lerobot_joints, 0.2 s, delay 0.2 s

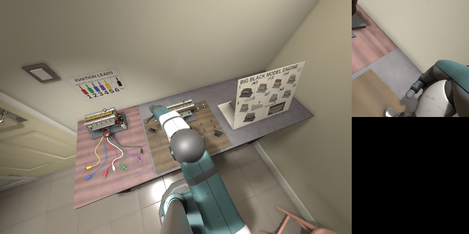R joints -96 63 70 9 0, -34 710 949, 0 0 -100, -11 99 0, 17, tips 15 24 124, 15 69 125, 6 44 74. Torso joints 774. Base. Head 71 60. Camera -38 236 1709, 17 47 -87, 94 -33 0
{"j1.pos": -96.3, "j2.pos": 63.4, "j3.pos": 70.3, "j4.pos": 9.2, "j5.pos": 0.2, "grip.pos": 18, "thumb_x.pos": 14.8, "thumb_y.pos": 24.2, "thumb_z.pos": 124.1, "index_x.pos": 15.1, "index_y.pos": 69.3, "index_z.pos": 125.3, "middle_x.pos": 6.2, "middle_y.pos": 43.7, "middle_z.pos": 73.9, "t1.pos": 773.7, "forward.pos": 0.0, "left.pos": 0.0, "turn_left.pos": 0.0, "pan.pos": 70.5, "tilt.pos": 59.9}

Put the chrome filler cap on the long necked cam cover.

{"j1.pos": -96.3, "j2.pos": 67.6, "j3.pos": 68.3, "j4.pos": 7.0, "j5.pos": 0.1, "grip.pos": 19, "thumb_x.pos": 14.6, "thumb_y.pos": 23.0, "thumb_z.pos": 124.2, "index_x.pos": 14.8, "index_y.pos": 70.3, "index_z.pos": 125.3, "middle_x.pos": 6.2, "middle_y.pos": 43.7, "middle_z.pos": 73.9, "t1.pos": 773.7, "forward.pos": -0.1, "left.pos": 0.0, "turn_left.pos": 0.0, "pan.pos": 70.4, "tilt.pos": 59.9}
